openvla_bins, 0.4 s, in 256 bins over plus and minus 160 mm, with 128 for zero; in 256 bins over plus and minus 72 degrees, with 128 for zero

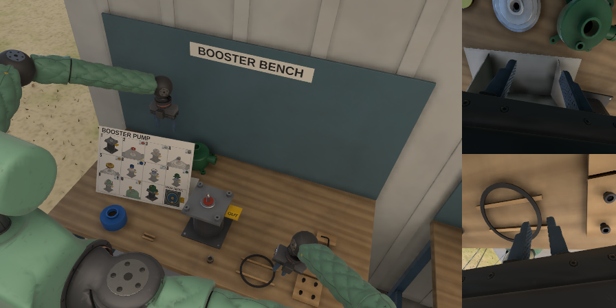R 176 418 1288, -28 62 73, 90 44 -4, 24. L -285 -119 1567, -4 72 69, 94 27 -22, 66. Base. Camera 1997, 4 -71 -70

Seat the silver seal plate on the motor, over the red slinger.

128 128 128 128 128 128 57 105 146 196 128 128 128 153 128 128 128
